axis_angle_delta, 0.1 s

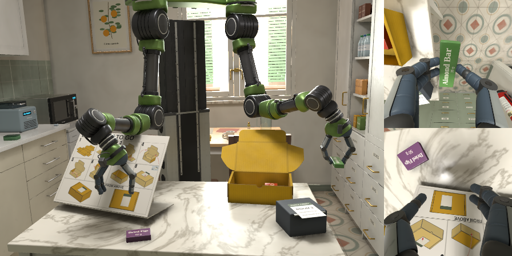R 373 -467 987, 1 -1 -100, -59 -81 0, 84, tips 0 -51 145, 12 50 147, -12 50 147. L 598 292 1024, 4 -4 -100, 63 77 -1, 27, tips 0 22 146, 12 -22 146, -12 -22 146. Base. Camera 1454 -691 1381, -89 42 -18, 43 90 -4

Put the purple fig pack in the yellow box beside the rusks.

right position: -5.3 -1.0 0.0; rotation: 0.05 0.02 -1.00 7.5; gripper: 8.4; thumb: 0.0 0.0 0.0; index: 0.0 0.0 0.0; middle: 0.0 0.0 0.0
left position: -0.1 -0.3 0.2; rotation: 0.94 0.05 0.35 0.3; gripper: 1.2; thumb: 0.0 -1.4 -0.5; index: 0.0 1.1 -0.3; middle: 0.0 1.1 -0.4
base: 0.0 0.0 0.0
